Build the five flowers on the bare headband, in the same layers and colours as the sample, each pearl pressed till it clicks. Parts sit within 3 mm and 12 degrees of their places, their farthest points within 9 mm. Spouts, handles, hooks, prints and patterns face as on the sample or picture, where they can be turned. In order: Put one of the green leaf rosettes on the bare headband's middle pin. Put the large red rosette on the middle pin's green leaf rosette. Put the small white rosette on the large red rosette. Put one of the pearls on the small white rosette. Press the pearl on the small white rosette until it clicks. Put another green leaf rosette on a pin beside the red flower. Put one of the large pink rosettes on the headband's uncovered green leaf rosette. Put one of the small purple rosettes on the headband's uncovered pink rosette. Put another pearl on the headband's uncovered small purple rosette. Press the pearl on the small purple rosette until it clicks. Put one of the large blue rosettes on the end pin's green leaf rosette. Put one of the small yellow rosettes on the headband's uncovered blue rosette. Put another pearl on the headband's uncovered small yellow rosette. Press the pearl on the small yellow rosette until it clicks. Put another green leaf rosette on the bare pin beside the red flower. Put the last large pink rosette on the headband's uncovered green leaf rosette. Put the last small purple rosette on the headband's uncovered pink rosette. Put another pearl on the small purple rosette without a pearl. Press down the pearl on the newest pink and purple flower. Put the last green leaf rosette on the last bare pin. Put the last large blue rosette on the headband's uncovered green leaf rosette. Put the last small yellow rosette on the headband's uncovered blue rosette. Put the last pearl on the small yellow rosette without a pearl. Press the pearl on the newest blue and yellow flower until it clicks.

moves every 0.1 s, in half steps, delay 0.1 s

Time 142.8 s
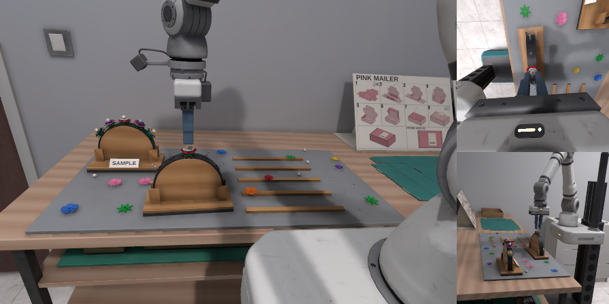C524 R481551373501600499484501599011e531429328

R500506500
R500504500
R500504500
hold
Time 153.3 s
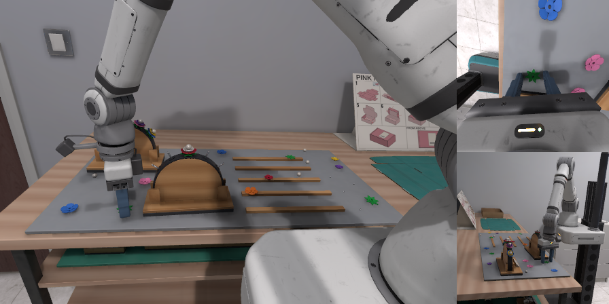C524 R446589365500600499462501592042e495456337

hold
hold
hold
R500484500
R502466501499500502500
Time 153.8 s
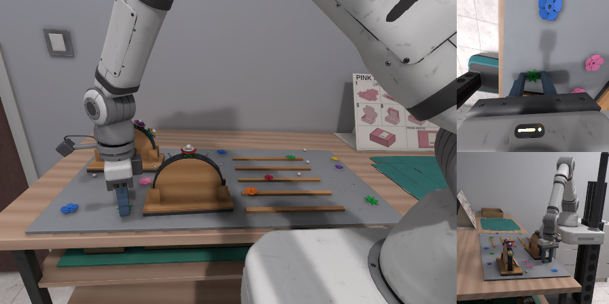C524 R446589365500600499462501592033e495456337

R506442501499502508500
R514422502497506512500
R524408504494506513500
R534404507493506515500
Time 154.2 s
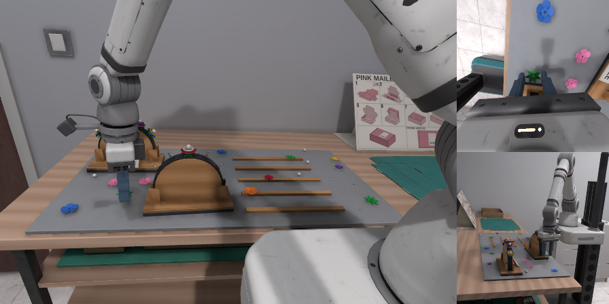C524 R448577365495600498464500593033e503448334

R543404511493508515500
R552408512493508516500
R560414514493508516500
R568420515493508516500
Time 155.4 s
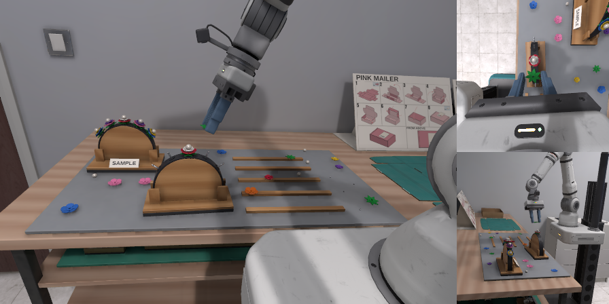C524 R492544375457589487479504598033e548424326

R506522501
R500510500
hold
hold
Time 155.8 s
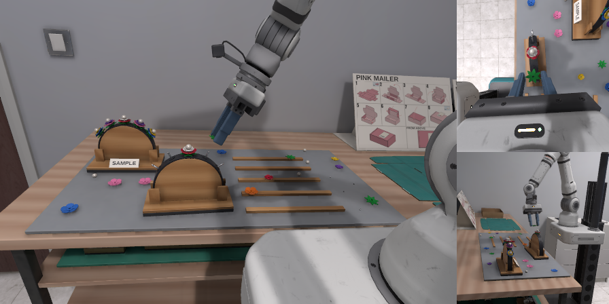C524 R495549375453587487482505598033e548425331

R494512499503500499500
R487522499505502498500
R487524499506502496500
R491520496504502495500
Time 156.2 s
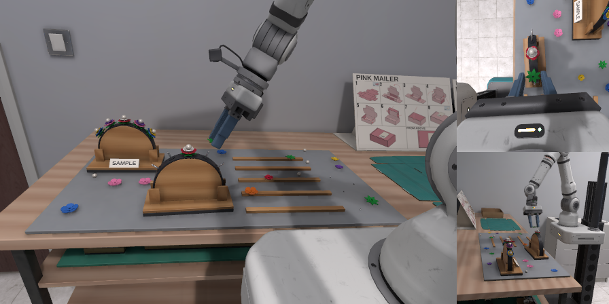C524 R493552375454588488482504598033e546426332

R495514498
R496510500
R497506501
R498502499
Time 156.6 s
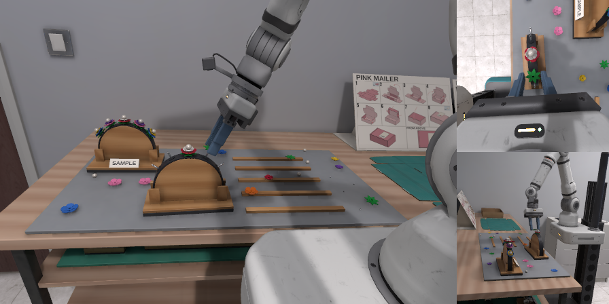C524 R492555375456589490483502599033e544427333

R498502499
R498502499
R498502499
R498502499
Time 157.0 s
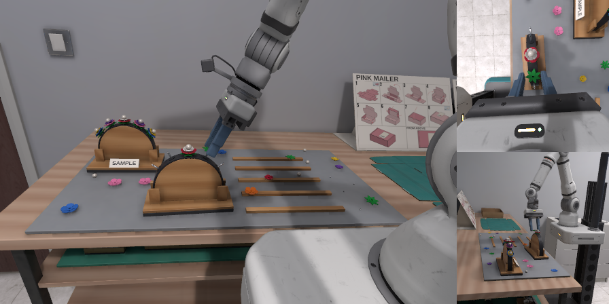C524 R491556375456589491483502599033e543427334

R498504499
hold
hold
hold
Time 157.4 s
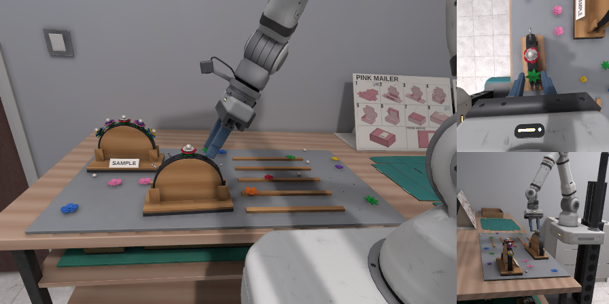C524 R491557375456589491483502599033e543428334

R498502499
R498504499
R496506498
R496508498
R496510500
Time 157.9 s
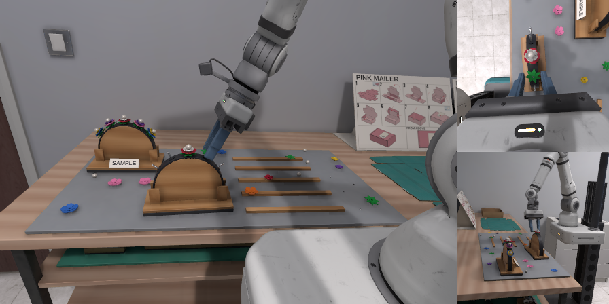C524 R490558375456589490483502599033e542428335

R496510500
hold
hold
hold
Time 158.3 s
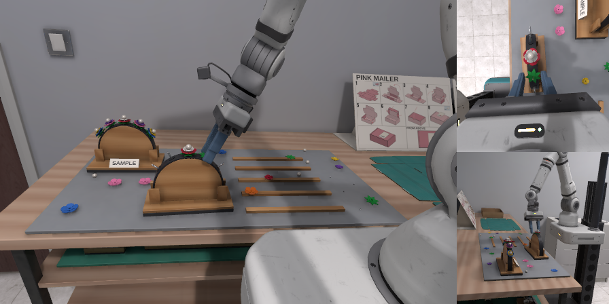C524 R490559375456589490483502599033e541429336

R500500500500500500505
hold
hold
hold
hold
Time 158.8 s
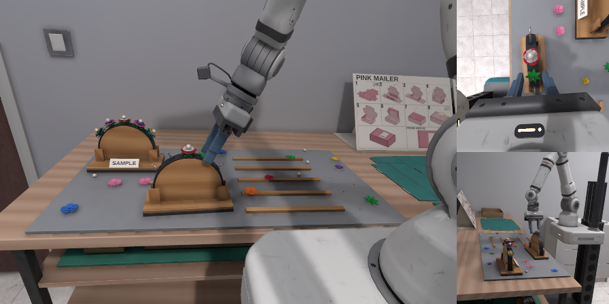C524 R490559375456589490483502599038e541429336

hold
R506486501500500500504
R512472503
R507460508502498496500
R492452512503498493500
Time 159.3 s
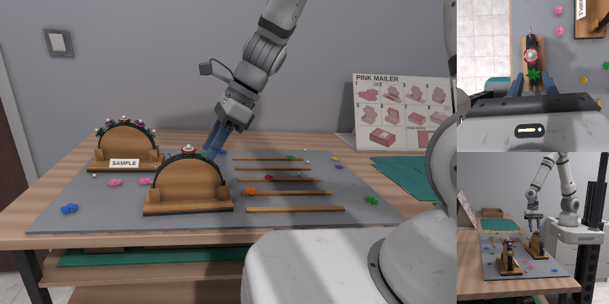C524 R491557375456589491483502599039e543428334

R462450522503496488500
R434458530504496486500
R416484537505496485500
R412510535503496484500
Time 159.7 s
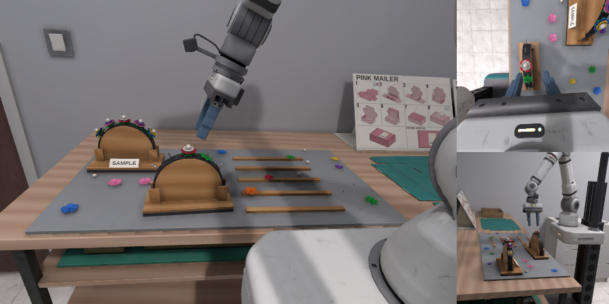C524 R484547379463593492481501598042e542426330

R415534534504494482500
R423552531506494483500
R431564526506496483500
R439572523506496483500
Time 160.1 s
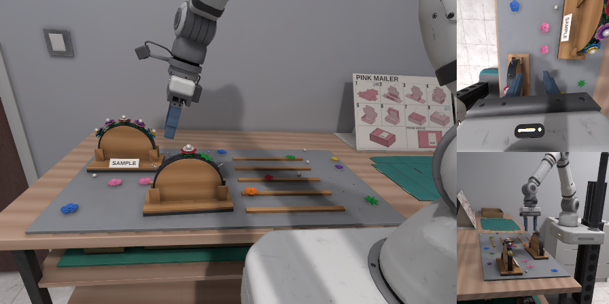C524 R465553387476597494477501597042e526435339

R447580520505494485500
R452584518505494485500
R463580514507496485500
R472572509506496487500
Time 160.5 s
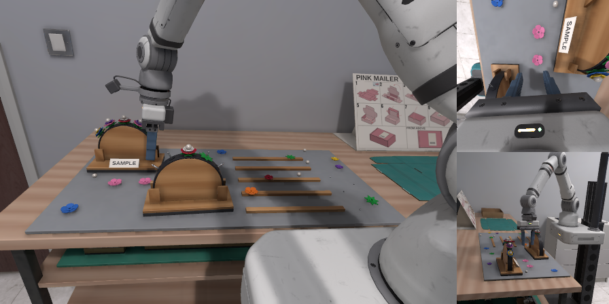C524 R453570392490599496473501596042e510449347

R484554506503496488500
R492536503503496488500
R497518501
hold
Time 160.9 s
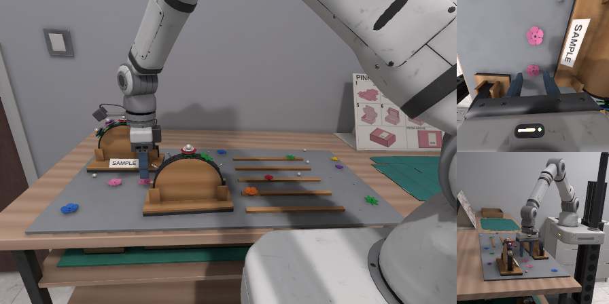C524 R449583393500600499470501595042e501460350

hold
hold
hold
R500508500
R500516500
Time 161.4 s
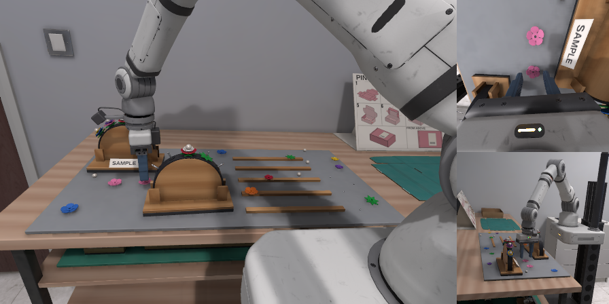C524 R449583393500600499470501595042e501460350

R500520500
R500520500
R500516500
R500510500
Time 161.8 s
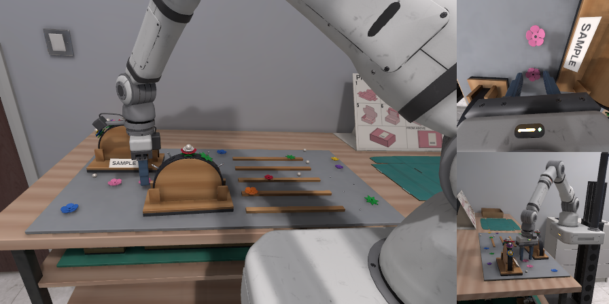C524 R449587393500600499470501595042e499463351

R500506500
hold
hold
hold
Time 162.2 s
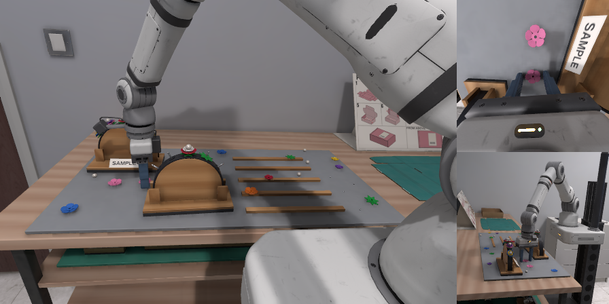C524 R449589393500600499470501595042e499464352

R500498500500500500489
hold
hold
hold
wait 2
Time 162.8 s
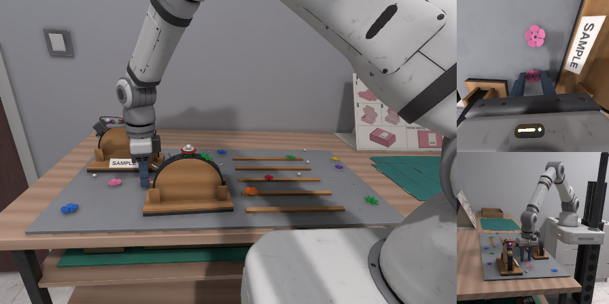C524 R449589393500600499470501595032e499464351

hold
hold
R501488498
R503474499499502502500
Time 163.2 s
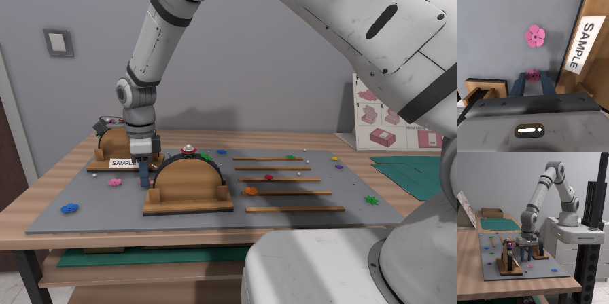C524 R449589393500600499470501595032e499464351

R511454496499502506500
R523436493499502508500
R534422489498504510500
R541418486496504514500
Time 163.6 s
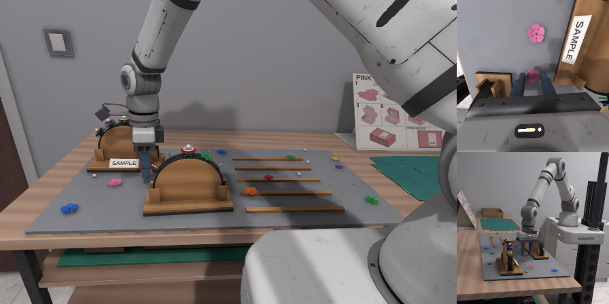C524 R451579392496600499471500596031e504456349

R548418482496504514500
R553420480496506514500
R556424479495506515500
R561430477495504515500
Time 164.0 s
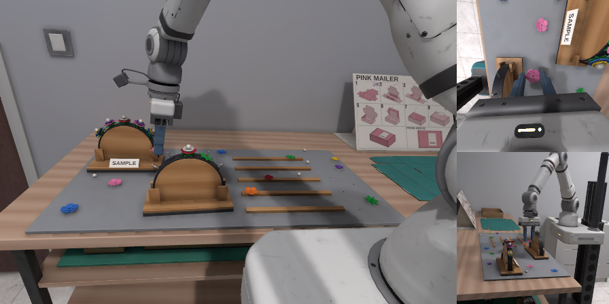C524 R461562389486599497475500597031e519441342

R568436476495504515500
R573444474495506515500
R579456470495506515500
R582472469494504513500
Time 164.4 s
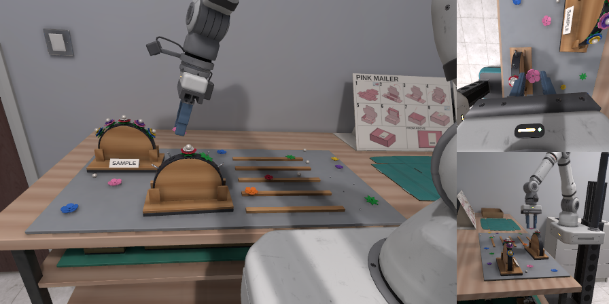C524 R476547383473596495479500598031e535429332

R577494471495504511500
R564512474497504512500
R541522481497504512500
R522522490496502509500
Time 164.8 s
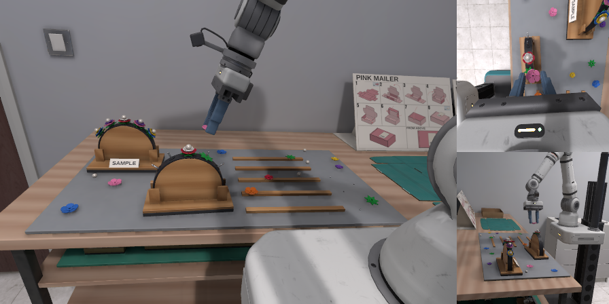C524 R492545377463593493482501598031e547424325

R506518496
R498510499
hold
R500500500
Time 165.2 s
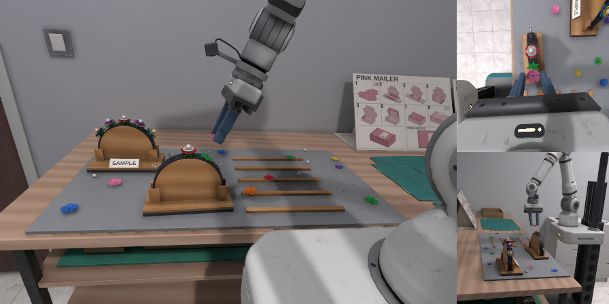C524 R495549376459591491483502599031e547424327

hold
hold
R494510499501502503500
R490520498500502504500
R490522498498500504500
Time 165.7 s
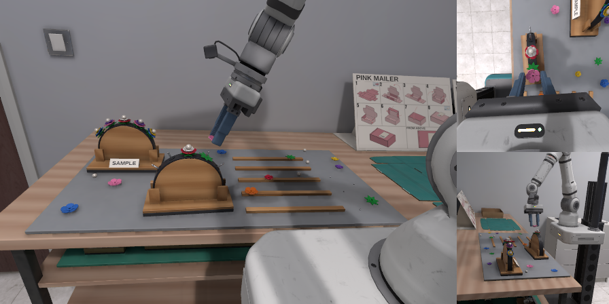C524 R494550375458591492484501599031e547425328

R490520498498500504500
R492514499
R496510498
R498506499
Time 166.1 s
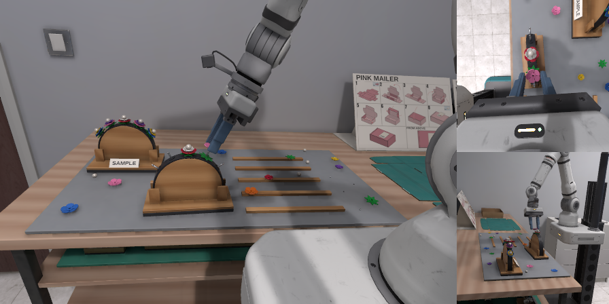C524 R492554375457590491484502599031e545426332

R498502499
R498502499
R498502499
R498502499
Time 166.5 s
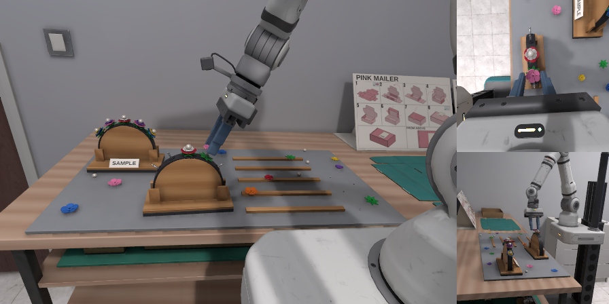C524 R492555375457590491484501599031e544427332

R498502499
R498502499
R498502499
R500502500
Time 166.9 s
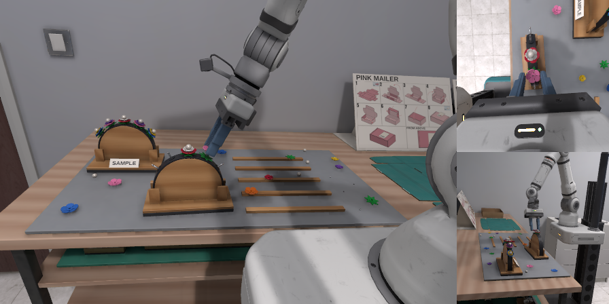C524 R491556375457590491484502599031e544427333

hold
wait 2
R498502499
R497504501
R497506501
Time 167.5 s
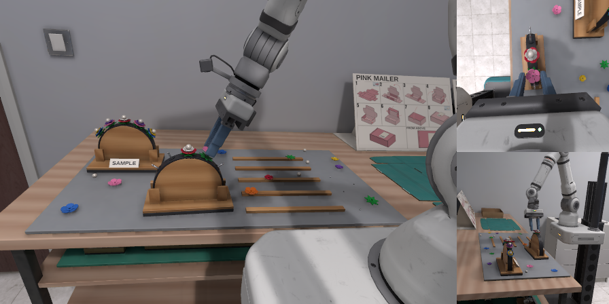C524 R491556375457590491484502599031e543427333

R496506498
R496506498
R498504499
hold
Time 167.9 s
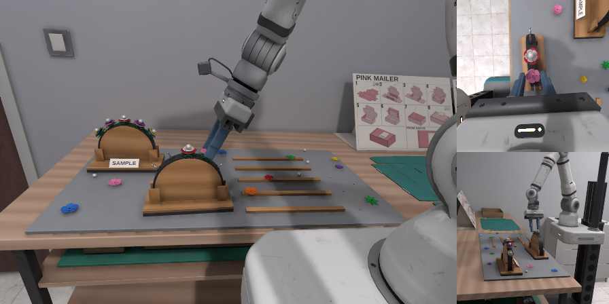C524 R490557375457590491484502599031e542428334

R500500500
hold
hold
hold
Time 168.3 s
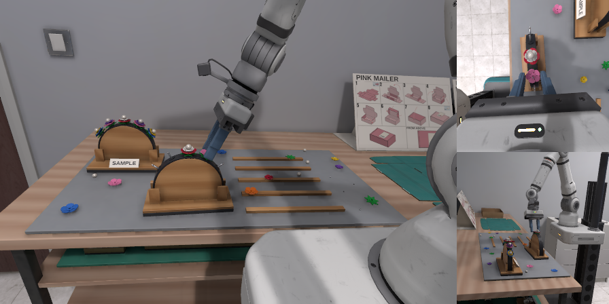C524 R490558375457590491484502599031e542428334

R500500500499500502507
hold
hold
hold
